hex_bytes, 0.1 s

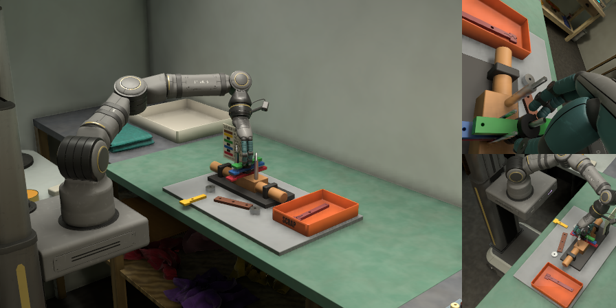R 37 598 1600, 0 100 0, 5 0 -100, 34, tips 13 16 104, 21 63 106, 6 63 106. Base. Camera 711, 0 34 94, 100 1 0

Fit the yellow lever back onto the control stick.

7F480479B800800800919800800800800800800800800800800800800
